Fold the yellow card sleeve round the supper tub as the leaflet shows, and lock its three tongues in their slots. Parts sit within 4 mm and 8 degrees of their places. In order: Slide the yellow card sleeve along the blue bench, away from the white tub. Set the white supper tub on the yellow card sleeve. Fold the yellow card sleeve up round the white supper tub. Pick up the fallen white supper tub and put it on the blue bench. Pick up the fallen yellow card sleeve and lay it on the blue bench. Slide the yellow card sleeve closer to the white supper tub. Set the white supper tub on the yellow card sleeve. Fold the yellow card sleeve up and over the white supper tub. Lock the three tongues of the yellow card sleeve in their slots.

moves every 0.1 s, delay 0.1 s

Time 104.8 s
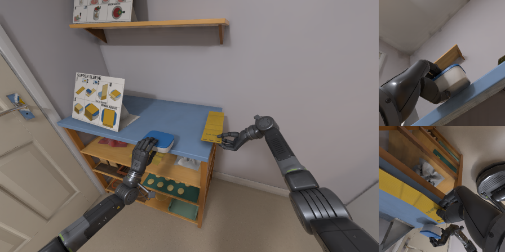C535 R536613383405507529506600498000t516540624i521552626m504552625r488551621l473549609e581596290 L459610367535501594489599503040t516483625i521428625m504428625r487430622l473431609e399621258 E505528

R495506501 L503504505e502498508
R498505500 L501503501e499496507
R500503499 L500501500e497495505
Rt502524490i498478489l499499499 L501499499500500500500
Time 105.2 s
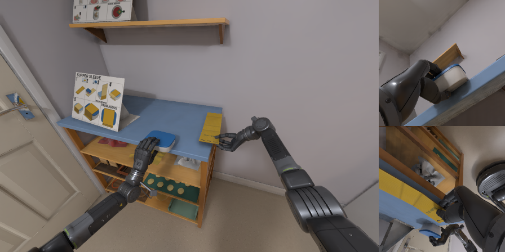C535 R534616383405506529506600497000t516540624i521552626m504552625r488551621l473549609e579596291 L460612369535501594489599503040t516483625i521428625m504428625r487430622l473431609e400621261 E505528

L501499499
hold
Rt502524489i499479490
hold
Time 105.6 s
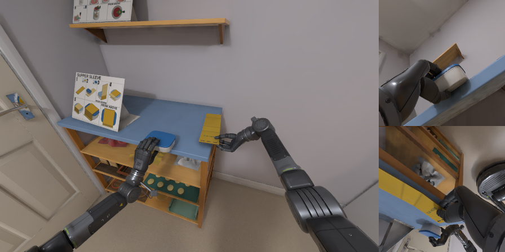C535 R534616383405506529506600497000t515539624i520552626m504552625r488550621l472549608e579596291 L460612369535501594489599503040t516483625i521427625m504428625r487430622l473431609e400620262 E505528

Rt501513496i500489496m500498500 L500499499t499481497i500510498m500504499r500502500l500501500
R500499498t500499500i500499500m500499500r500499500 Lt500501500i500501500m500501500r500501500l500499500
Ri500501500m500501500r500501500l500501500 Li500499500m500499500r500499500
Rt500499500i499501500m500502500r500502500l500502500 L501499499t500501500i500498500m500498500r500498500l500498500
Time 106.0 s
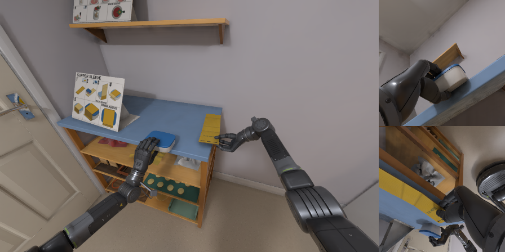C535 R534616383405506529506600497000t515539624i521553626m504552625r488550621l472549608e579596291 L460613369535501594490599503042t516484625i521427625m504428625r487430622l473431609e400620262 E505528

Rt500499499i499502499m500503499r500504500l500503500 Lt500500499i500497500m500497500r500497500l500497500
Rt500498500i499503500m500503500r500504500l499504500 Lt500501500i500497500m500496500r500496500l500496500
Rt500491500i500512500m500509500r500511500l499512501 Lt499506499i500492500m500492500r500489500l500489500
Rt500487500i501516499m500514500r500516500l499514501 Lt499510500i500488500m500487500r500487500l500483501
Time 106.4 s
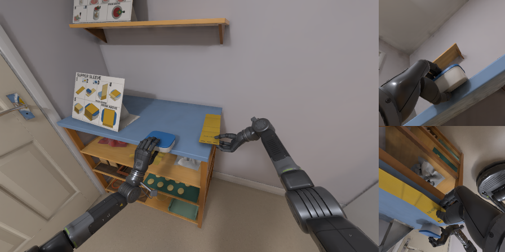C535 R534616383405506529506600497003t515536624i520555626m504555625r488553621l472551608e579596291 L460613369535501594489599503047t517487624i521424626m504425625r487427622l473428609e400620262 E505528

Rt500487500i501514499m500514500r500513500l500517501 Lt499507500i500490500m500490500r500488499
Rt500492500m500510500r500510500 Lt499503500i500495500
Rr500505500l501509500 L500499499r501497500l500499500
hold
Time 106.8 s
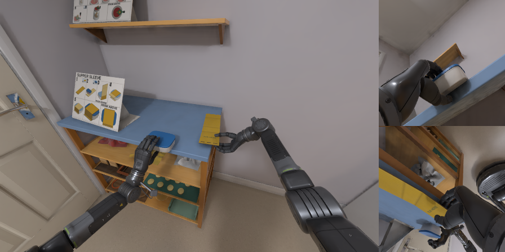C535 R534616383405506529506600497033t515523624i520571625m504570625r487570621l472570609e579596291 L460613369535501594489599503066t515495624i521413626m503414625r487413621l473411609e400620262 E505528

Lt500499500
Ll500499500
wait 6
R512499495 L497499488
R524499491 L493498476
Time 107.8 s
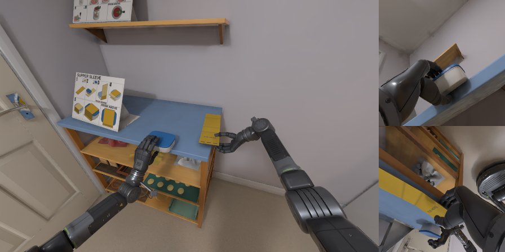C535 R534616383405506529506600497035t515522624i520572625m504571625r487572621l473574609e579596291 L460613369535501594489599503065t515493624i521413626m503414625r488412622l473411609e400620262 E505528

R533497486 L490498467
R534493482 L490495465500500500500
R531485472 L488489461498500501500
R526477462 L486479457496500502500
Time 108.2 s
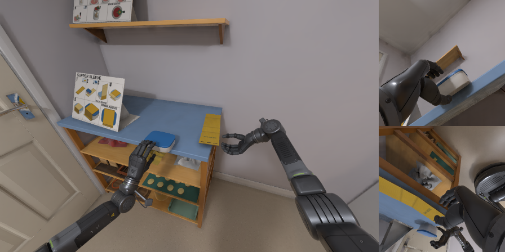C535 R545615379405506529506600497035t515522624i520572625m504571625r487572621l473574609e585598287 L457612359535502594489599502065t515493624i521413626m503413625r488412622l473411609e393619253 E505528

R521470454 L485471454494500502500e466474461
R520468451 L486468455493500502500e466468462
R520467451 L488470460493500502500e470466469
R519468453 L491476469495500502500e476467478
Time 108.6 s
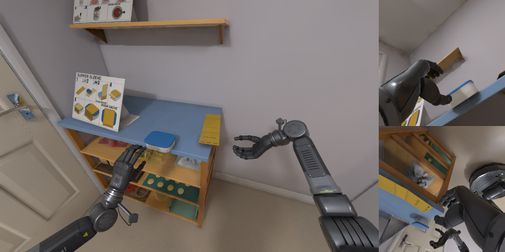C535 R554606364405507530506600497035t515522624i520572625m504571625r487572621l473574609e597605276 L451604342535510593487599495065t515493624i521413626m504413625r488412622l473411609e380609239 E505528

R517472459 L495486482497500501500e486479488
R513477468 Le495491496
R508487481 L500499499
hold
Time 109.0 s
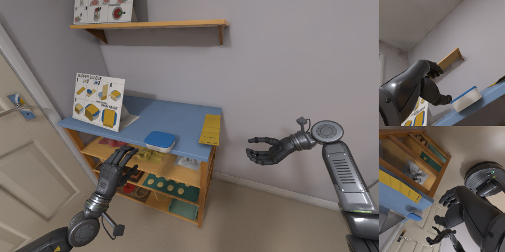C535 R560596349405507530506600497035t515522624i520572625m504571625r487572621l473574609e606607267 L449598334534515593485598489065t515493624i521413626m504413625r488412622l473411609e374600234 E505528

hold
hold
hold
hold
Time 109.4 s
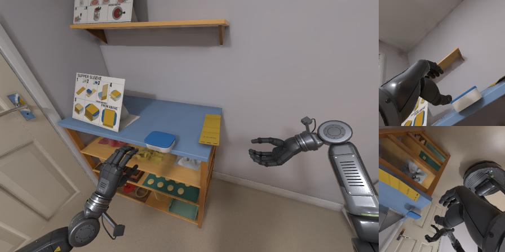C535 R561594346405506529506600497035t515522624i520572625m504571625r487572621l473574609e607607266 L449598334534515593485598490065t515493624i521413626m504413625r488412622l473411609e374600233 E505528

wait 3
L504486507498498500500t500505500i500494500m500494500r500495500l500494498
L508472515496496499500t500511500i500489500m500488500r500489500l500490496
L512459520494494498500t500516499i500486499m501484500r500485500
L514455521493494498500t500517497i500484497m501483499r500485498l500488494e510510530
